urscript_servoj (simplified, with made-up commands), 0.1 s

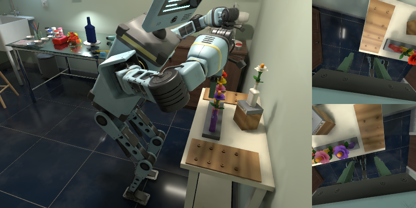R joints 141 46 -83 115 113 -104 73, 421 -199 1061, 0 -1 -100, -1 -100 1, 60. L joints 140 64 -83 112 -72 108 -129, 437 327 1056, 0 -1 -100, 0 -100 1, 60. Torso joints 364. Base. Camera 429 -973 1479, -25 80 -55, 95 31 1
right: servoj([2.4559, 0.8059, -1.4460, 2.0105, 1.9650, -1.8132, 1.2751])
right: rq_move(116)
left: servoj([2.4371, 1.1111, -1.4559, 1.9530, -1.2590, 1.8889, -2.2433])
left: rq_move(117)
set_torso([0.364])
set_base([0.000, 0.000, 0.0000])

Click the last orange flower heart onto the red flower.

right: servoj([2.4494, 0.9370, -1.4394, 2.0424, 1.9525, -1.8530, 1.1802])
left: servoj([2.4383, 1.1109, -1.4553, 1.9518, -1.2587, 1.8907, -2.2440])
